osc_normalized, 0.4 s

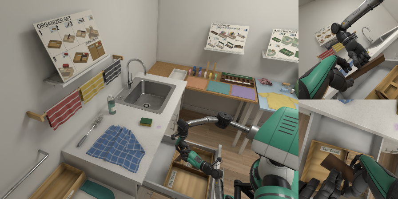R 543 -1 188, -66 26 -71, 66 -26 -71, 27, tips 16 18 107, 16 77 108, 6 45 64, -10 42 57, -22 42 52. L 542 47 217, 65 -24 -72, -68 25 -69, 24, tips 15 -28 124, 23 -66 125, 7 -67 125, -10 -40 66, -21 -39 59. Base. Camera 486 764 1164, 31 -74 -59, -92 -40 1

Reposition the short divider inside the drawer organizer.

[0.000, 0.000, 0.000, 0.000, 0.000, 0.000, 0.75, 0.000, 0.000, 0.000, 0.000, 0.000, 0.000, 0.000, 0.000, 0.000, 0.000, 0.000, 0.000, 0.000, 0.000, 0.000, 0.048, -0.018, -0.051, 0.000, 0.000, 0.000, 0.52, 0.001, 0.003, 0.008, 0.003, 0.001, 0.001, -0.003, -0.002, -0.002, 0.000, -0.004, 0.003, 0.000, 0.000, 0.000, 0.000, 0.000, 0.000]
